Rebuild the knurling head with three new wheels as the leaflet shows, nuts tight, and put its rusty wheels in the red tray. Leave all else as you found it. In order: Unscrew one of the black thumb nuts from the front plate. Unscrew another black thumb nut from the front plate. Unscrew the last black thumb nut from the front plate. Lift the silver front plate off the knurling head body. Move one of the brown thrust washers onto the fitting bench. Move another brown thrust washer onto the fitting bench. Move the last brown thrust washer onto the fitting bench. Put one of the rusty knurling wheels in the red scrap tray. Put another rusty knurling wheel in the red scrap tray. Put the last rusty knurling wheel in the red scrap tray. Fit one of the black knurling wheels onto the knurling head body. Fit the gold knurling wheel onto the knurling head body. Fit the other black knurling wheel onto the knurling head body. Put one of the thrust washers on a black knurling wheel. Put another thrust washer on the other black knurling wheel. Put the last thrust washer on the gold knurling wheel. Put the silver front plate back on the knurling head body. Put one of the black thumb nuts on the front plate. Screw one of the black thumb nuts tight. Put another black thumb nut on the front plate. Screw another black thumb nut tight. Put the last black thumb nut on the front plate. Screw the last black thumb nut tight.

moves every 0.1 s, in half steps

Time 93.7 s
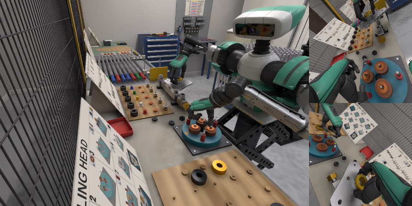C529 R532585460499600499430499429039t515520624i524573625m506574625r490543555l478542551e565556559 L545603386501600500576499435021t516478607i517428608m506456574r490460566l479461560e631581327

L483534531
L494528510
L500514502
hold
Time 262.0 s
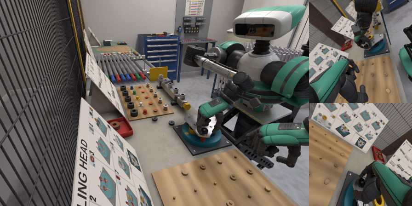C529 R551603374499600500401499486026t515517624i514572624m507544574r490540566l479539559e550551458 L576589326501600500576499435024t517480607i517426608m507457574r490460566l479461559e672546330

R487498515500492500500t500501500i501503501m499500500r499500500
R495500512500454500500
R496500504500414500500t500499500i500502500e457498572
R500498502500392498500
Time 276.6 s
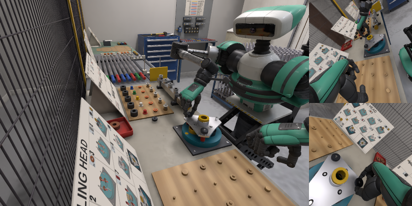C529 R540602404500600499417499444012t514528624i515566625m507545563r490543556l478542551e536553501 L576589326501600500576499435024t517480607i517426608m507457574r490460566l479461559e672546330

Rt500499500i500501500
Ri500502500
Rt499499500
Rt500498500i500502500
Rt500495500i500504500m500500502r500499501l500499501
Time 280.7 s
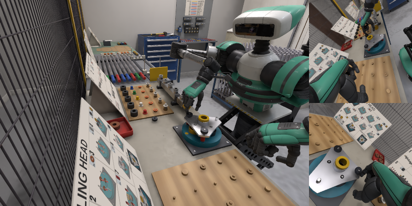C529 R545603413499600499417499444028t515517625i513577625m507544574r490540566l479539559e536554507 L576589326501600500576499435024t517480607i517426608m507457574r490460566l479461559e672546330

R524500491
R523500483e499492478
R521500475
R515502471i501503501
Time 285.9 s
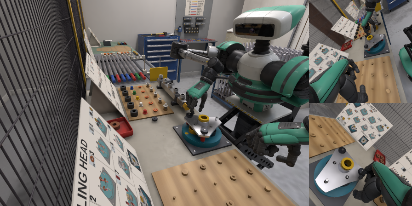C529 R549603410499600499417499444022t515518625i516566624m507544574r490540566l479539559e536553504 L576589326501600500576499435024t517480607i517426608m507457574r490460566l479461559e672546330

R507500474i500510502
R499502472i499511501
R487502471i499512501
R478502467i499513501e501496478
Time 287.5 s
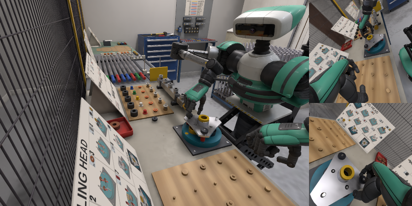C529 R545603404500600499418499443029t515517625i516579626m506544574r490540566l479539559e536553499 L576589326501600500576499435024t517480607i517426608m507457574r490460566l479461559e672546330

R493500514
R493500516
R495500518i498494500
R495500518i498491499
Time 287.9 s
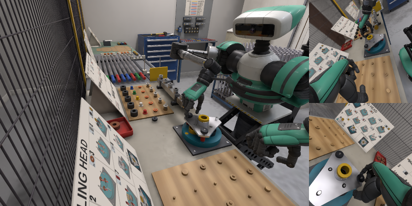C529 R544603406499600499418499443031t515517625i515584626m506544574r490540566l479539559e536553502 L576589326501600500576499435024t517480607i517426608m507457574r490460566l479461559e672546330

R497500516i499489499
R499500516i500487499
R501500514i501487499
R505500514i501486499
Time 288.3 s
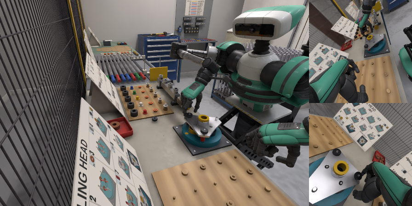C529 R542603409499600499417499444029t515517625i513580625m507544574r490540566l479539559e536554505 L576589326501600500576499435024t517480607i517426608m507457574r490460566l479461559e672546330

R509500514i502487499
R511500514i502487499
R513498511
R514498507i502490499
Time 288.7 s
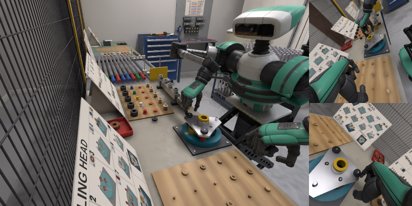C529 R543603411499600499417499444027t515517625i514574625m507544574r490540566l479539559e536554507 L576589326501600500576499435024t517480607i517426608m507457574r490460566l479461559e672546330

R516500507
R516500505i502493499
R518500503
R516500501i502499500
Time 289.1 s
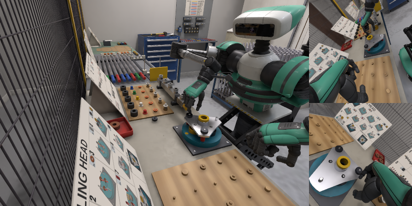C529 R547603412500600499417499444023t515518625i516567624m507544574r490540566l479539559e536554507 L576589326501600500576499435024t517480607i517426608m507457574r490460566l479461559e672546330

R512500501i500505501
R510500500i499508501e500494496
R512500495i499508501e500492492
R512500491i500508500
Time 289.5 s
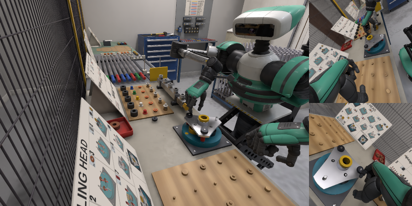C529 R548603413500600499417499444026t515518625i514573625m507544574r490540566l479539559e536553506 L576589326501600500576499435024t517480607i517426608m507457574r490460566l479461559e672546330

R512500489i500507500
R511500487i501507500
R509498484i501507501
R507500482
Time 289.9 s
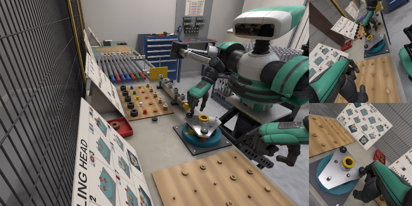C529 R551603411499600499417499444026t515518625i515574625m507544574r490540566l479539559e536553504 L576588326501600500576499435024t517480607i517426608m507457574r490460566l479461559e672546330

R503500484i501507501
R501502486
R499500486i501508501
R497502486
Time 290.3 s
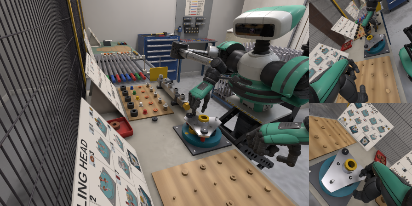C529 R552603408500600499417499444027t515518625i516575626m507544574r490540566l479539559e536553501 L576588326501600500576499435024t517480607i517426608m507457574r490460566l479461559e672546330

R493502484i500509500
R489500486
R490498490
R488500491i499507500
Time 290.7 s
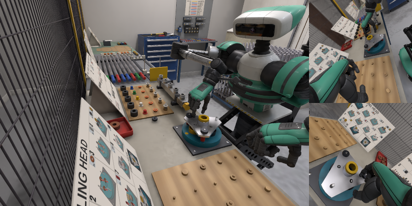C529 R551603406500600500418500443027t515518625i517576625m506544574r490540566l479539559e536553499 L577589326501600500576499435024t517480607i517426608m507457574r490460566l479461559e672546330

R486500491i498507500
R484500491
R486500493
R486500495i498502500
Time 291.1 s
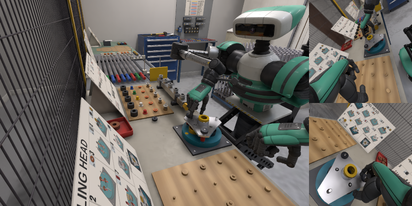C529 R548603404500600500418500443030t515518625i515581625m506544574r490540566l479539559e536553498 L576589326501600500576499435024t517480607i517426608m507457574r490460566l479461559e672546330

R486500499i498501500
R486500501i498500500
R484500505i498500500
R484500507
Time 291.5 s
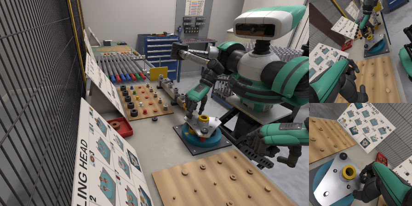C529 R547603403500600499418499443028t515517625i516577626m506544574r490540566l479539559e536553498 L577589326501600500576500435024t517480607i517426608m507457574r490460566l479461559e672546330

R485500513i498501500
R487500517
R491500516
R495500514i499495499
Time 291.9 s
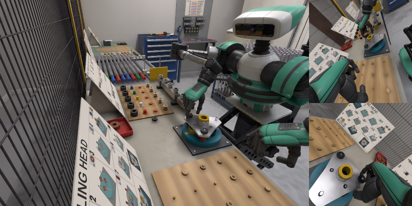C529 R545603405500600499418499443031t515517625i515583626m506544574r490540566l479539559e536554501 L576589326501600500576499435024t517480607i517426608m507457574r490460566l479461559e672546330

Ri498493499
Ri498491499
Ri498490499
Ri498488499
Ri498487499
Ri498486499
R498500510i498485499
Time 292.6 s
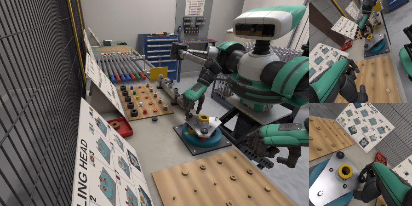C529 R544603405500600499418499443030t515517625i515582626m506544574r490540566l479539559e536554501 L576589326501600500576499435024t517480607i517426608m507457574r490460566l479461559e672546330

R498500510i499494499
R486500503t500507499i500491499m500500499r500500499e502494496
R470502493502500500500t501520496i502480497m500500497r500500497l500500498e500498498
R470502491500468500500t503531491i503469493l501500497e501504520
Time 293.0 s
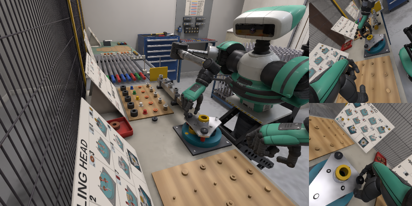C529 R541603405500600500418499443018t516526624i515574625m507544573r490540565l479539559e536553501 L576589326501600500576499435024t517480607i517426608m507457574r490460566l479461559e672546330

R486502493500426500500t500494501i500501501m500500501r500500501l500500501e500514552
R496498498498400500500t499489502i499506502l500500502e503520562
R498500498498394500500t497488501i499507501
R498498498498418500500t498495500
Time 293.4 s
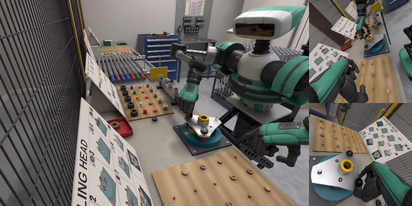C529 R540603404500600501464500407024t516520625i515574626m507544574r490540566l479539560e536557511 L576589326501600500576499435024t517480607i517426608m507457574r490460566l479461559e672546330

R498496498496458500500t499500500i500500499
R500498500t500502500i500499500
Ri499500500
R502500502500500500500t500502500i500500501
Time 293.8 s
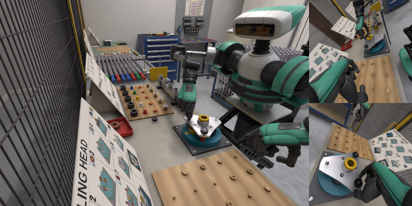C529 R540603404499600499481499402024t515520624i515574625m507544574r490540566l479539560e536559512 L576589326501600500576499435024t517480607i517426608m507457574r490460566l479461559e672546330

Rt501511498i501490498m500500499r500500499l500500499
R500500500t500502500i500497500m500500501r500500501l501500500
Rt501509498i501490498m499500500r500500499l500500499
Rt501516496i502484496m500500497r500500497l500500497
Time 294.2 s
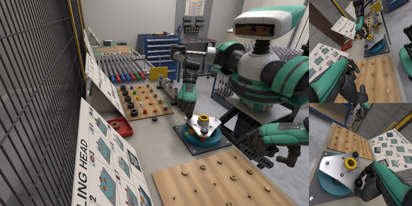C529 R540603404499600499482499402016t515525624i515568625m506544574r490540566l479539559e536559512 L576589326501600500576499435024t517480607i517426608m507457574r490460566l479461559e672546330

Rt503528491i504473490l500500497
Rt503532487i504471487m500500497r500500497
Rt503533487i505470487m500500497r500500497l501501498
Rm500500497l501501498
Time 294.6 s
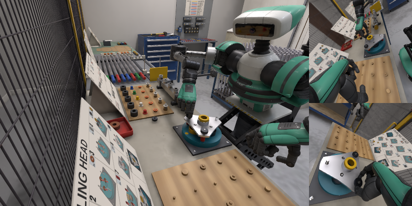C529 R539603404499600499481499402011t515528623i519565624m506544570r490540562l479539556e536559512 L576589326501600500576499435024t517480607i517426608m507457574r490460566l479461559e672546330

Ri502469486m500500497r500500497l501501498
Rt506533486m500500497l500500498
Rm500500497r500501497l500500498
hold
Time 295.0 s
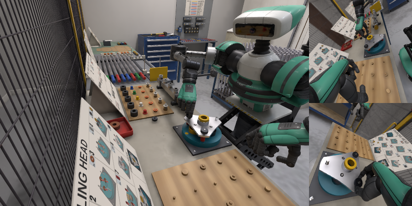C529 R540603404499600499481499402011t515528624i518564625m506544566r490541558l479540553e536559512 L576589326501600500576499435024t517480607i517426608m507457574r490460566l479461559e672546330

R502500500500504500500i503470486m500501498l500501498
R502500500500524500500
R500500500500544500500m500501498r499501499
R500500500500556500500e499478482
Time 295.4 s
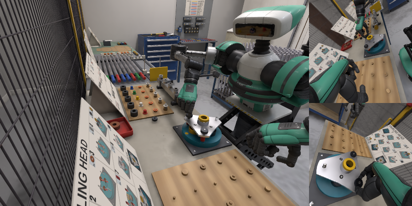C529 R540603404499600499467499406011t513528623i516564624m506545563r490541557l478541551e536558512 L576589326501600500576499435024t517480607i517426608m507457574r490460566l479461559e672546330

R500500500500558500500
R498500500500558500500
R498500500500558500500t509533486r500501499
R498500500502558500500
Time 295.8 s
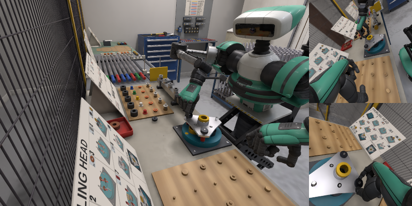C529 R540603404500600499437499422011t512528623i516564624m506545562r490542556l478541551e536555506 L576589326501600500576499435024t517480607i517426608m507457574r490460566l479461559e672546330

R498500500502558500500
R498500500500558500500e504484448
R498500502500554502500t512534486i504471487
R498500502500534502500
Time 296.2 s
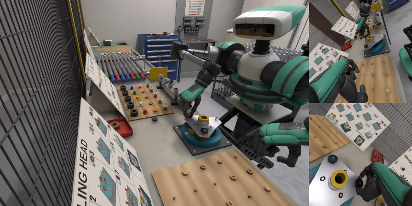C529 R540603403499600499410499456011t509529623i517564624m506545562r490543556l478541551e536552497 L576589326501600500576499435024t517480607i517426608m507457574r490460566l479461559e672546330

Rt515534486
hold
Rt517534485
R498500502502502500500
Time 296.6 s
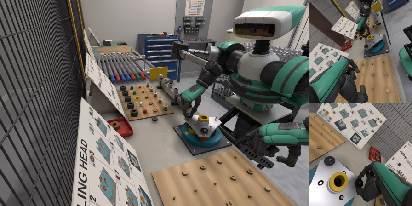C529 R540603404499600499408499461011t509529623i518563624m506545562r490543556l478541551e536552495 L576589326501600500576499435024t517480607i517426608m507457574r490460566l479461559e672546330

hold
Rt516533486
Rt508517495i500486495
R500500500t499500500i500500501
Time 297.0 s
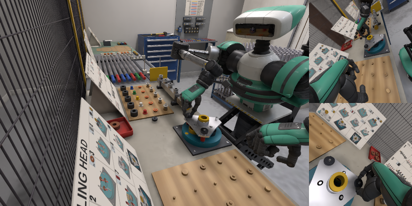C529 R540603404499600500408499462012t510528623i518564625m506545562r490543556l478541551e536552495 L576589326501600500576499435024t517480607i517426608m507457574r490460566l479461559e672546330

Rt500499500i500501500
Rt500499500i500502500
Rt501499500i500502500
Rt501498500i500503500
Rt503491500i499509500m500499505r500498503l501498502
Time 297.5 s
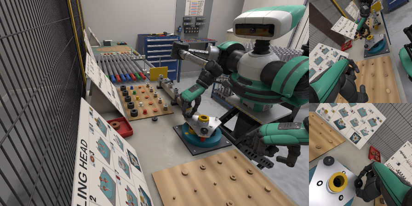C529 R540603404499600500407499462016t510525624i518567625m506545562r490543556l478541551e536552495 L576589326501600500576499435024t517480607i517426608m507457574r490460566l479461559e672546330

Rt504492500i498508500m500499506r500498506l500498505
Rt504495500i498505500m500500506r500499505l500498505
Ri498502500m500500506r500500503
R500488500t502500501m500500505r500500502l501500502
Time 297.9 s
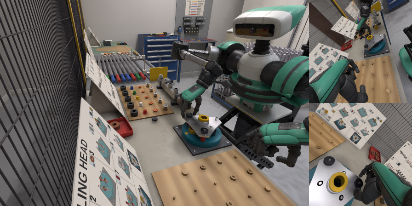C529 R540603404499600500407499462027t514518624i516575625m506544570r490541562l478539556e536552495 L576589326501600500576499435024t517480607i517426608m507457574r490460566l479461559e672546330

R500472500m500499504r500500502l501500502
R488458511500496500500i500501500r500500502
R471458525500492498500r500500502l500500502
R448466544500484498500r500500502
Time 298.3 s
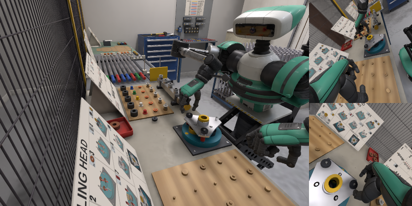C529 R537597406499600500408499460027t515518625i515576625m506543574r490541564l479539558e536550498 L576589326501600500576499435024t517480607i517426608m507457574r490460566l479461559e672546330

R431480559500478500500e502504594
R421502566500472500500e509512602
R423520566498470500500
R435544555498470500500
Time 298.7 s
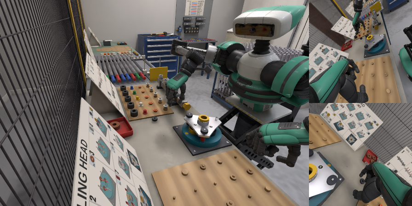C529 R523596418499600500417499444027t515518625i515576625m506543574r490541565l479539559e538552518 L576588326501600500576499435024t517480607i517426608m507457574r490460566l479461559e672545330

R452570540500472500500
R471580523500478500500
R487576513500484500500
R496560506500490500500
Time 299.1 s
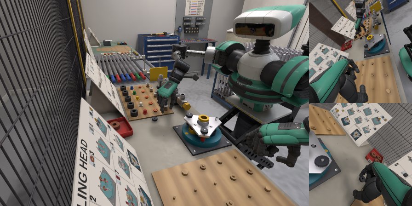C529 R516610424500600500427500431027t515518625i515576625m506543574r490541565l479539559e540561526 L576589326501600500576499435024t517480607i517426608m507457574r490460566l479461559e672546330

R498544502
R500526500
hold
hold
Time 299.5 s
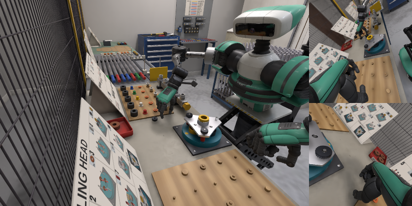C529 R516617424500600500429500430027t515518625i515576625m506543574r490541565l479539559e540563527 L576589326501600500576499435024t517480607i517426608m507457574r490460566l479461559e672545330

hold
R482498499e498492496
R462498496
R444500495
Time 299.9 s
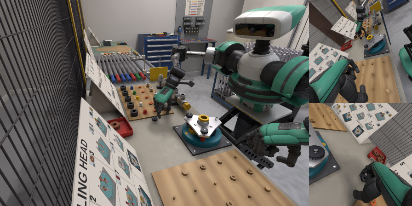C529 R511616424500600500429500430027t515518625i515576625m506543574r490541565l479539559e540562526 L576589326501600500576499435024t517480607i517426608m507457574r490460566l479461559e672546330

R440500493
R448500494
R462498496
R480498497498500502500
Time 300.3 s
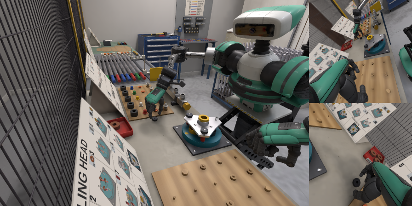C529 R502617423500600500429500430027t515518625i515576625m506543574r490541565l479539559e539563523 L576589326501600500576499435024t517480607i517426608m507457574r490460566l479461559e672546330

R492498498
hold
hold
hold
R500512500
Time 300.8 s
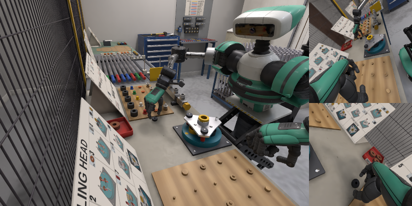C529 R501617423499600499429499430027t515518625i515576625m506543574r490541565l479539559e539563523 L576589326501600500576499435024t517480607i517426608m507457574r490460566l479461559e672546330

R502522498
R502526498
R502520498
R500512500
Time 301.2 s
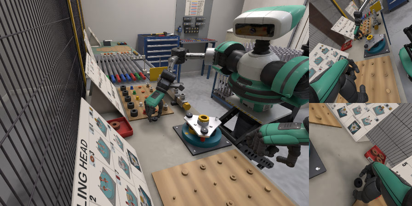C529 R501621422499600499429499430027t515518625i515576625m506543574r490541565l479539559e539565522 L576589326501600500576499435024t517480607i517426608m507457574r490460566l479461559e672546330

hold
hold
Rt500503500i500498500
Rt500509500i500493500
Rt500512500i500489501
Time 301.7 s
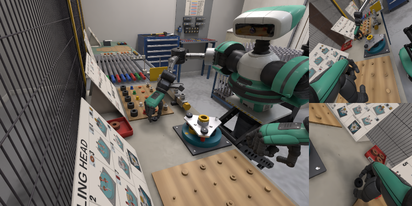C529 R501622422499600499429499430019t515523625i515572625m506543574r490541565l479539559e539566522 L576589326501600500576499435024t517480607i517426608m507457574r490460566l479461559e672546330

Rt500510500i500489501
Rt500504499i500497499
Rt501508497i501493497m500500498r500500499l500501499
Rt501514495i502487495m500500497r500500497l501500497
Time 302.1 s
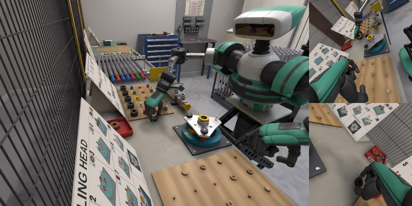C529 R501622422499600499429499430012t515528624i515567625m506543574r490541565l478539559e539566522 L576589326501600500576499435024t517480607i517426608m507457574r490460566l479461559e672546330

Rt501516495i502485495m500500497l501501497
Ri502485496m500500497r500500497
Rm500500497r500500497l501500498
Rm500500497l500500498
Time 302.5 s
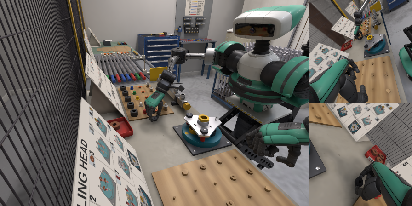C529 R501622422499600499429499430011t515529624i516567625m507543569r490541561l479540555e539566522 L576589326501600500576499435024t517480607i517426608m507457574r490460566l479461559e672546330

Rm500500497r500500497l500500498
hold
Rm500500497r500501497l500501498
R500490500e500488500
R500476500
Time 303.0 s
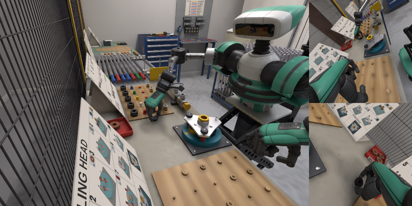C529 R501621422499600499429499430011t515529624i516567625m507543565r490541557l479541552e539565522 L576589326501600500576499435024t517480607i517426608m507457574r490460566l479461559e672546330

R502452500500496500500t502515496m500501498r500501499l500501499
R504432500500490500500
R512410495500484500500
R526398491500476500500m500501499r499501499l500500499
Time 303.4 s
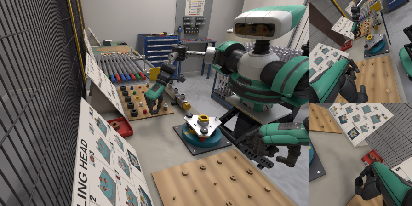C529 R502609422499600499433499426011t515529624i516567625m507544563r490542557l478542552e539560523 L576589326501600500576499435024t517480607i517426608m507457574r490460566l479461559e672546330

R549404484500470500500e502460500
R575428474502466500500
R597458467502464500500
R608480463500460500500
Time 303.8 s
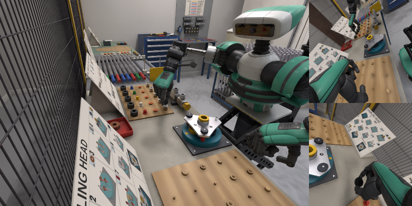C529 R513595418499600500448499415012t515529624i516567625m507545562r490543556l478542551e539554522 L576589326501600500576499435024t517480607i517426608m507457574r490460566l479461559e672546330

R610494463500460498500
R612500463500460498500
R612500463500460498500e492496466
R614500463500460500500e492494462
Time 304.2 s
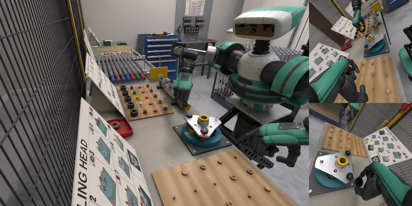C529 R538593409499600500477499403012t515529624i516567625m507545562r490543556l478542551e538554517 L576589326501600500576499435024t517480607i517426608m507457574r490460566l479461559e672546330

R612500463500464500500e492496456
R610500463500466500500e493496446
R602502465500472498500e495494444
R591506470500478498500
